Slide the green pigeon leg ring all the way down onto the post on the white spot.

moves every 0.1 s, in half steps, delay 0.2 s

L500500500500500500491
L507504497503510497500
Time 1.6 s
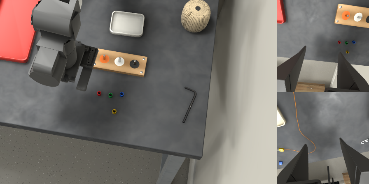C566 R336738412501600501597499475075 L479738375500600501597501475075

L519510493507524491484
L533518485512544482500
L545526478516562476490
L553534475519574473500
L554542474521580472491
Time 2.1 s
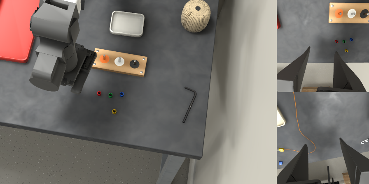C566 R336738412501600501597499475075 L483740374506600505591497460048

L554546474521582472500
L553546477521582472491
L550546480521582472500
L546544480521582470497
L540546482519578471500
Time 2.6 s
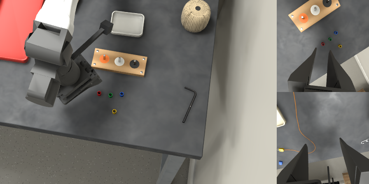C566 R336738412501600501597499475075 L495748368532595507548491413029

L534544487518572474500
L522538491513562478500
L512526493509550484500
L506514493505534490500
hold
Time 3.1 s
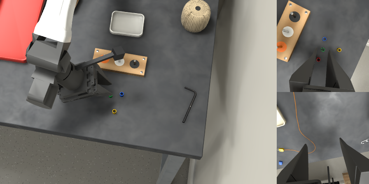C566 R336738412501600501597499475075 L502758366549587500502499400026

L502498499499508496500
hold
hold
L497500499499502498500
L498512501501500497500
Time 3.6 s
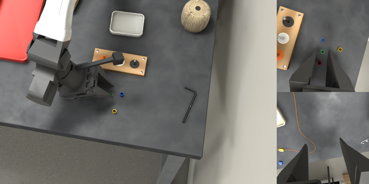C566 R336738412501600501597499475075 L502760365551586497492501400026

L499522503
L499530503
L500532504500500496500
L501528504
L501520504
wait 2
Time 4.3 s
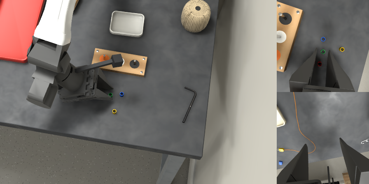C566 R336738412501600501597499475075 L502764365552585497493501400026

L499508503501500497481
hold
hold
hold
hold
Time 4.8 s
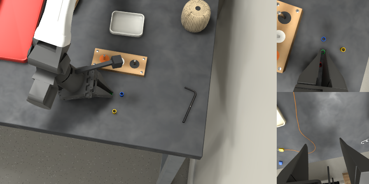C566 R336738412501600501597499475075 L502765365552585497493501400009

L501506502501500497497
L501506502501500497504
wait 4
L501482502498496501500
L500456506496490501500
L502430521495474504500
L506414536493458503500
L511420560494446502500
L519440581496442501500
L522464594500442500500
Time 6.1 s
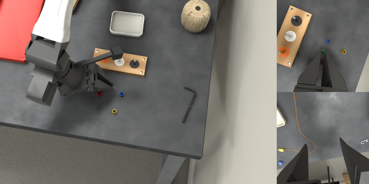C566 R336738412501600501597499475075 L503755370552585505509501400009

L521482593498444501500
L517502577498452501500
L510514554496464501500
L505516530496478501500
L501514514
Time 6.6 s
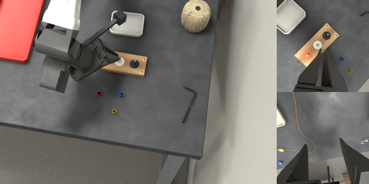C566 R336738412501600501597499475075 L507750386547585522543499410009

L500510504
L501506502
hold
hold
hold
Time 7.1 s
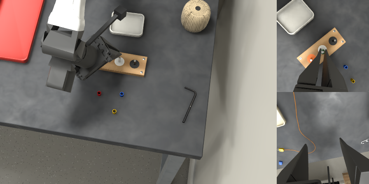C566 R336738412501600501597499475075 L507753389545586525551498414009

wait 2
L500494500
L500486500500498500500
L506484504503500497500
L513484506503502492500
L511492500500502494500
L507498495496502495500
L503504497495500498500
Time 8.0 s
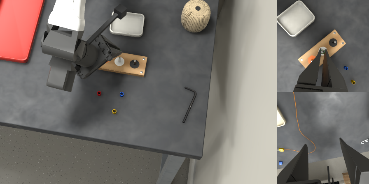C566 R336738412501600501597499475075 L508752390547584527550499413009

L504506499
L504506500
L504504499497500499500
hold
hold
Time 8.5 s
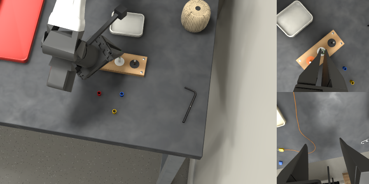C566 R336738412501600501597499475075 L508753390548584525550498413009

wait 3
L503504501
L502510499498500501500
L502512499496500500500
L501514497
L502514499496500500500
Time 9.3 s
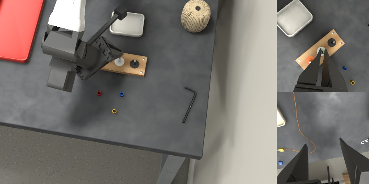C566 R336738412501600501597499475075 L508754389548585524550497413009

L502514499
L503514501
L503512501498500501500
hold
hold
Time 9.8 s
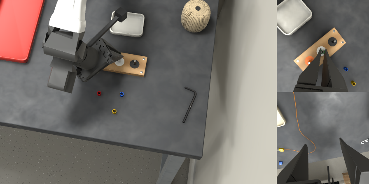C566 R336738412501600501597499475075 L508756389547585523550496413009

hold
L501512504
L501522504502500499500
L504526505
L504528505
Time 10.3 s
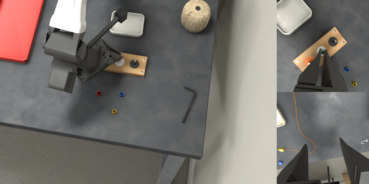C566 R336738412501600501597499475075 L508758389547586522550495413009

L502528506504500499500
L502524506
L504518505
hold
hold
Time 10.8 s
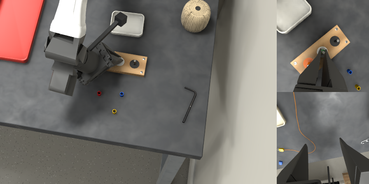C566 R336738412501600501597499475075 L508761389547585522550495413009

L501508504502500499511
L501502504
hold
L503498503
L502482499500500500500
L501462497498500501500
L500440494495500504500
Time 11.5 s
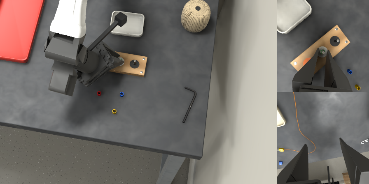C566 R336738412501600501597499475075 L508761389547585522550495413020

L499422492493500509500
L500414494490500513500
L500416500490500513500
L501430502494500511500
L501446502495500509500
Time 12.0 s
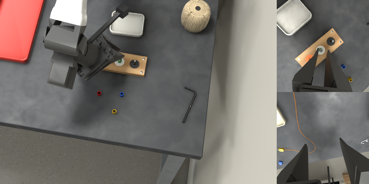C566 R336738412501600501597499475075 L508751389545587520550495413020

L500466500
hold
hold
hold
hold
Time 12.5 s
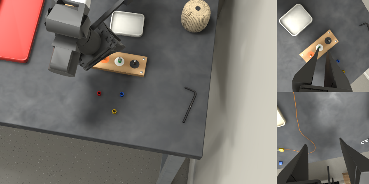C566 R336738412501600501597499475075 L508742389541589518550495413020

hold
hold
hold
hold
hold
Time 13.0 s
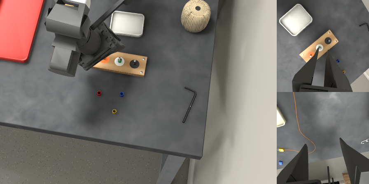C566 R336738412501600501597499475075 L508742389541589518550495413020

hold
hold
hold
hold
hold
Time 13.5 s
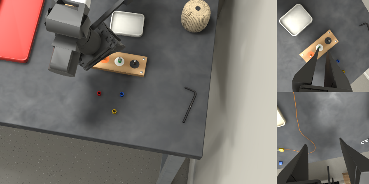C566 R336738412501600501597499475075 L508742389541589518550495413020

done
